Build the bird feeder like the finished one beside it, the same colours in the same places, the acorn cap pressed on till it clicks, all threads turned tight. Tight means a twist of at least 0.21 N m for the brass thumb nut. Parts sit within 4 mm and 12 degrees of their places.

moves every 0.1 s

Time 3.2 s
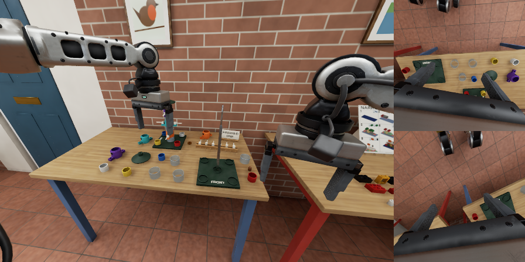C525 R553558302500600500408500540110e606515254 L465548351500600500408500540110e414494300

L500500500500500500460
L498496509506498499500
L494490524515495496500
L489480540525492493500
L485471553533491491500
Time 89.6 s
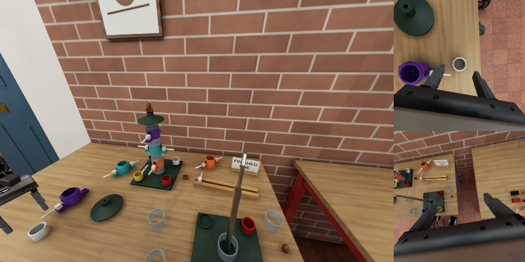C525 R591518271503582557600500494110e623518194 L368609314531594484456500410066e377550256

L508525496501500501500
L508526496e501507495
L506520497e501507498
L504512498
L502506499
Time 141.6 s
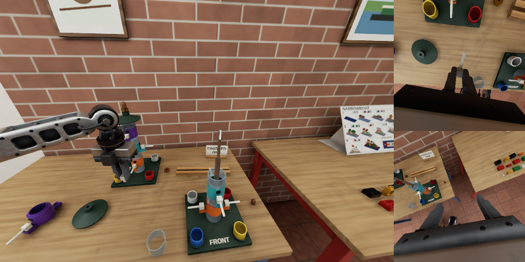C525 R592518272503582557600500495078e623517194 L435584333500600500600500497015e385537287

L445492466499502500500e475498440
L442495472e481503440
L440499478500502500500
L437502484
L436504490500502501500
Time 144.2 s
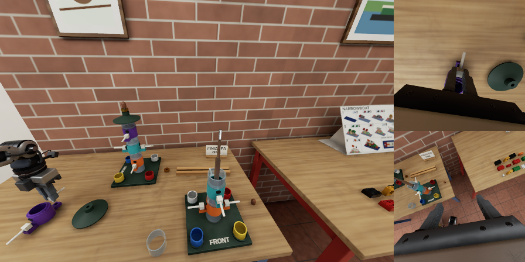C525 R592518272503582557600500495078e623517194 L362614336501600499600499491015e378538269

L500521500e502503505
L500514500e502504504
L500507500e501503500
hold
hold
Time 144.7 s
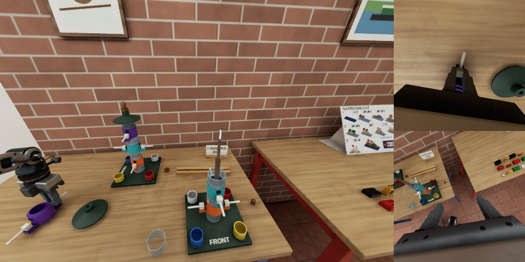C525 R592518272503582557600500495078e623517194 L362619336501600500600499491015e378539271

L500500500500499500521
hold
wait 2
L500499500
L500492500
L500481500500501500500
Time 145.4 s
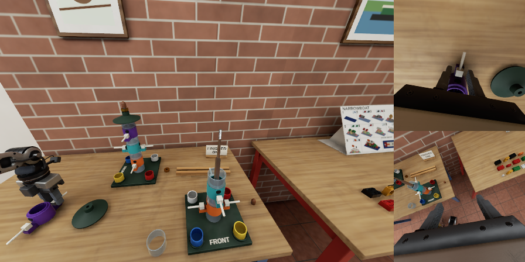C525 R592518272503582557600500495078e623517194 L362617336501600500600499492036e378539270

L498465497504504500500
L495453494510508499500
L492456489518514496500
L491466486524520494500e498511445
L489481481529526490500e503526446
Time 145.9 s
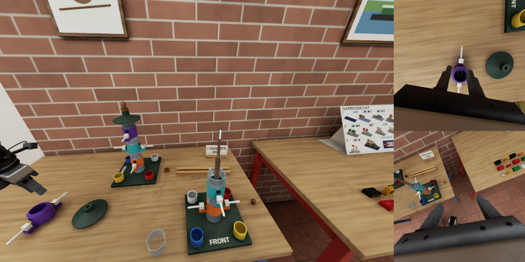C525 R592518272503582557600500495078e623517194 L359597332508597523596499472036e376540251

L490495478532529485540e507537459
L490511477530528482540e509541480
L492522478526525482540e507539504
L495524483520520485515
L497521488513514490500
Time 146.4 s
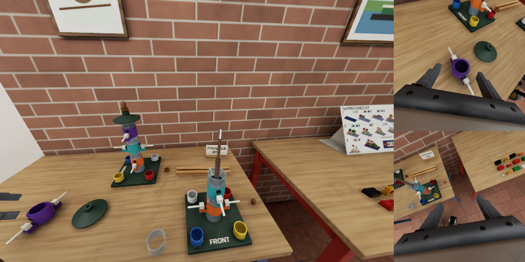C525 R592517272503582557600500495078e623517194 L355601322549570552575498433084e379559243

L498513493507508495500
hold
L500501499
hold
hold
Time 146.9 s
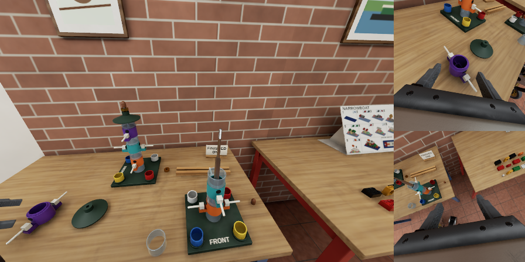C525 R592517272503582557600500495078e623517194 L354606319558561553567500426084e380561248

L502503502
L505507505
L511513511
L517519516
L517519516
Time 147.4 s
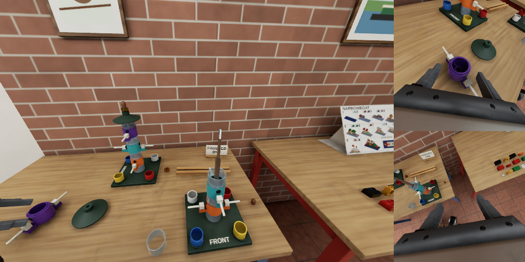C525 R592517272503582557600500495078e623517194 L359611323558562553567500426084e381564248

L513515512
L508509507
L504504503499501500464
L501501501
L500501500500500500500
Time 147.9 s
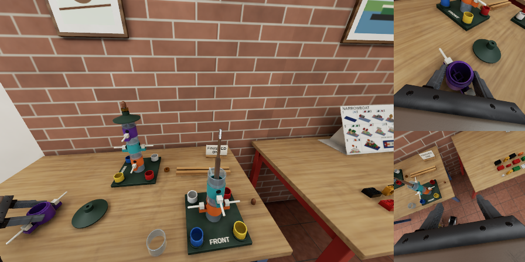C525 R592517272503582557600500495078e623517194 L363616327559562552567499426056e381566250

hold
hold
L500495500
L500486500500500500490
L504470500500501500500
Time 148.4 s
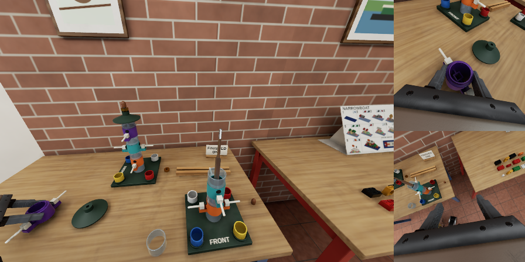C525 R592517272503582557600500495078e623517194 L363613327559562552567499426056e381565248

L509455500500502500500e496487487
L522450500500506500500e497487486
L538455500500510500500e498490487
L551461500500513499500e499493490
L556465500501515499500e499495495
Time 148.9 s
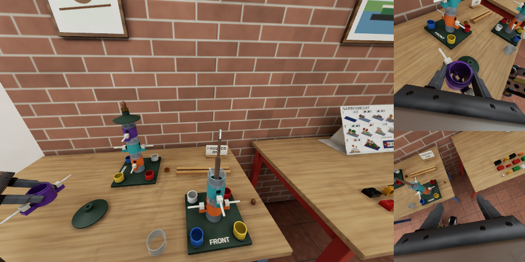C525 R592518272503582557600500495078e623517194 L378590327565563544557499418055e380559241

L558467500501516499500e498494500
L559467499500516499500e497493506
L559467499500516499500e497494511
L559467499500516499500e497495516
L558467500500516499500
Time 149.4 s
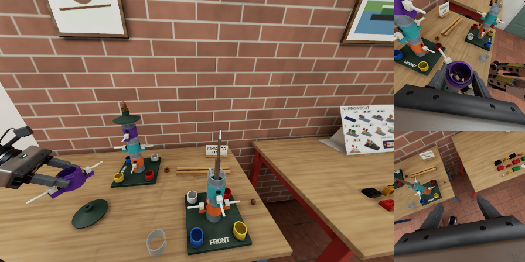C525 R592518272503582557600500495078e623517194 L410573327575562523530499405055e379556245

L558466500500516499500
L558467499500516500500
L557467499500516500500e498487535
L557467499501515499500e501484540
L557467499501515499500e505481545
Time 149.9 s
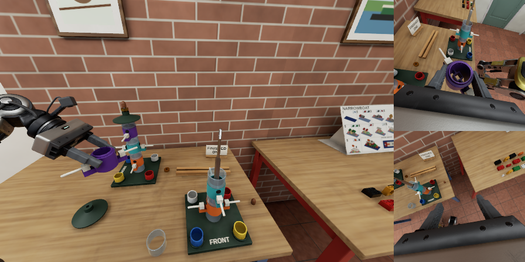C525 R592518272503582557600500495078e623517194 L438556326578562502504499400055e377548262

L556467499500516499500
L556467500500516499500
L556467500500515499500
L556467499500515500500
L556467499500515500500
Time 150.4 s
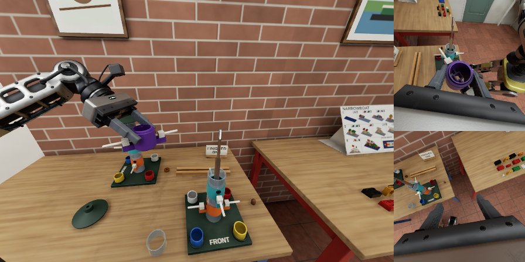C525 R592518272503582557600500495078e623517194 L468539326576562480475499403055e386533289

L556467499500515499500
L557468499500515499500e544465541
L557470500500515499500
L557478500501513499500
L558491500500510499500
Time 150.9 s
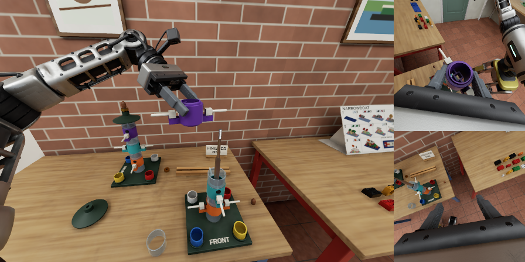C525 R592518272503582557600500495078e623517194 L502521325566561457446499416055e411516311

L548501500500506500500
L533507501
L516506501
L505503500500500499500
hold
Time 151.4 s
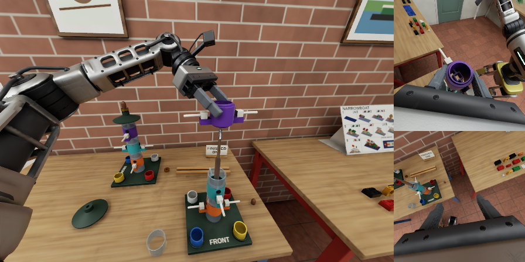C525 R592518272503582557600500495078e623517194 L518523325564561454442499419055e424514317

hold
L499502500
L499510499
L500521499501501500500e495505500
L500536499
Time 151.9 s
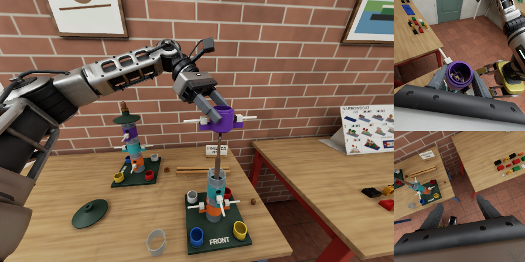C525 R592518272503582557600500495078e623517194 L518527325564561454441500419055e422516317

L499547500
L499542500
L500529500
L500514500500500501500
hold
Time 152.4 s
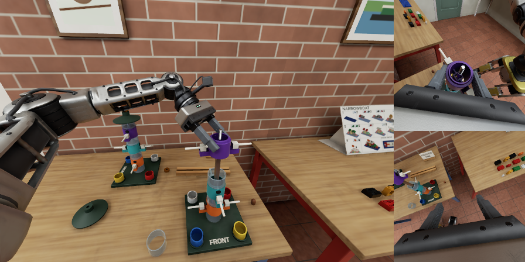C525 R592518272503582557600500495078e623517194 L518545325564562453441500419055e419523318

hold
hold
hold
L500506499
L501514499500500499500
L500526499e497508500
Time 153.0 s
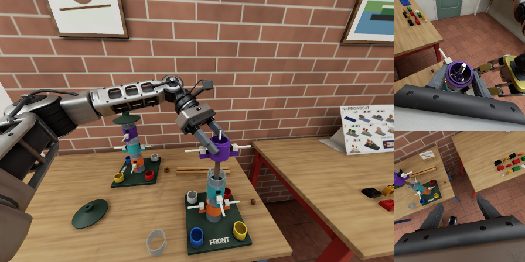C525 R592518272503582557600500495078e623517194 L518548325564562453441500419055e419524318

L500533500e497509500
L500531500
L500525500
L500517500
L500511500
